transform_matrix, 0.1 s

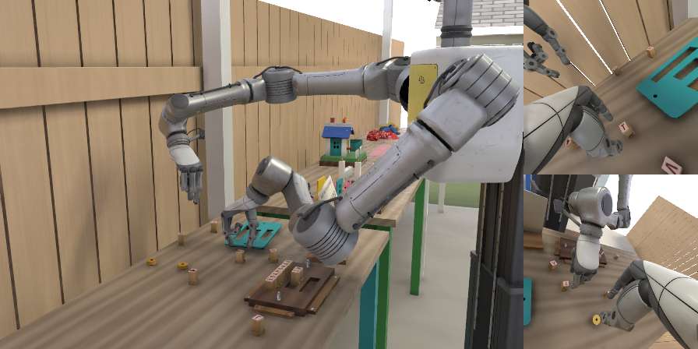R 686 -202 192, 0 1 -100, -47 88 1, 14, tips 15 29 134, 16 71 136, 7 47 80, -11 44 71. L 555 -179 69, -2 0 -100, -94 34 2, 25, tips 14 -23 134, 16 -80 136, 7 -47 80, -11 -44 71. Base. Camera 448 1145 543, 3 -98 -21, -100 -3 -1
right matrix: -0.880 -0.474 -0.004 0.686 -0.474 0.880 0.009 -0.202 -0.001 0.010 -1.000 0.192; gripper: 0.014; thumb: 0.015 0.029 0.134; index: 0.016 0.071 0.136; middle: 0.007 0.047 0.080; ring: -0.011 0.044 0.071
left matrix: -0.344 -0.939 -0.017 0.555 -0.939 0.344 0.004 -0.179 0.002 0.017 -1.000 0.069; gripper: 0.025; thumb: 0.014 -0.023 0.134; index: 0.016 -0.080 0.136; middle: 0.007 -0.047 0.080; ring: -0.011 -0.044 0.071
base: 0.000 0.000 0.000

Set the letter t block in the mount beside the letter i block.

right matrix: -0.881 -0.474 0.001 0.685 -0.474 0.881 0.003 -0.201 -0.002 0.003 -1.000 0.192
left matrix: -0.306 -0.952 -0.002 0.559 -0.952 0.306 0.000 -0.186 0.001 0.002 -1.000 0.067; middle: 0.007 -0.047 0.079
